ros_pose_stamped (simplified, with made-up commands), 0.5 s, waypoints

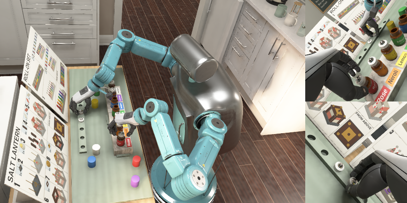R 645 -52 37, 7 2 -100, 98 18 7, 19, tips 16 27 124, 22 62 126, 4 62 126. L 486 162 117, 7 -3 -100, -93 35 -7, 40, tips 16 -19 124, 22 -74 125, 3 -74 125. Base. Camera 642 880 996, -25 -69 -68, -97 22 13
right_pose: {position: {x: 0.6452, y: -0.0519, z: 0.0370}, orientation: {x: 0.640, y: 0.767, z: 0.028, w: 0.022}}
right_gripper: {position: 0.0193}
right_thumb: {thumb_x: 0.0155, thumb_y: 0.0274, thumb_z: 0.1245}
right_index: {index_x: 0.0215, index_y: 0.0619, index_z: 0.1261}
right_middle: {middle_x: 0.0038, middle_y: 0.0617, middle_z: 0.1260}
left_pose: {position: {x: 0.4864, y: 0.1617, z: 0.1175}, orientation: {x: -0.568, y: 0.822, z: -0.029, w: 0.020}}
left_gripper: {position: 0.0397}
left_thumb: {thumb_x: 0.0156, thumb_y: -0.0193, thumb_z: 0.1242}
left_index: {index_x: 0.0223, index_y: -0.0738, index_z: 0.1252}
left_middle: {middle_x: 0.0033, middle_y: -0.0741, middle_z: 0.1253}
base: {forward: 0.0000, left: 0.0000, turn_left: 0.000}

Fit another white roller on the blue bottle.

right_pose: {position: {x: 0.6445, y: -0.0520, z: 0.0370}, orientation: {x: 0.640, y: 0.768, z: 0.027, w: 0.022}}
right_gripper: {position: 0.0017}
right_thumb: {thumb_x: 0.0160, thumb_y: 0.0455, thumb_z: 0.1202}
right_index: {index_x: 0.0204, index_y: 0.0510, index_z: 0.1219}
right_middle: {middle_x: 0.0043, middle_y: 0.0577, middle_z: 0.1235}
left_pose: {position: {x: 0.4473, y: 0.2253, z: 0.1411}, orientation: {x: -0.449, y: 0.893, z: -0.033, w: 0.017}}
left_gripper: {position: 0.0495}
left_thumb: {thumb_x: 0.0157, thumb_y: -0.0143, thumb_z: 0.1241}
left_index: {index_x: 0.0217, index_y: -0.0788, index_z: 0.1251}
left_middle: {middle_x: 0.0037, middle_y: -0.0786, middle_z: 0.1252}
base: {forward: -0.0001, left: -0.0001, turn_left: 0.000}
